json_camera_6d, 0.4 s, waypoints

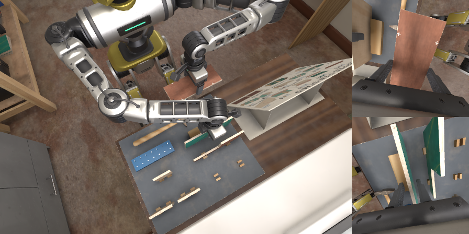R 127 55 719, 4 35 94, 47 82 -33, 32. L 67 -137 719, 6 34 94, -47 -82 33, 86. Base. Camera 806, -6 -34 -94
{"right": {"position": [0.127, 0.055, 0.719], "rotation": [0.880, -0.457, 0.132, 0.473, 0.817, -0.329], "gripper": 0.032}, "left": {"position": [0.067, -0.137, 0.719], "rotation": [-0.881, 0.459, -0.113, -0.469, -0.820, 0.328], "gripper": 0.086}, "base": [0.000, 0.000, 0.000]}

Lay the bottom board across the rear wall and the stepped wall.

{"right": {"position": [0.096, 0.042, 0.667], "rotation": [0.880, -0.457, 0.132, 0.474, 0.818, -0.327], "gripper": 0.032}, "left": {"position": [0.067, -0.137, 0.719], "rotation": [-0.880, 0.460, -0.116, -0.471, -0.818, 0.330], "gripper": 0.076}, "base": [0.000, 0.000, 0.000]}
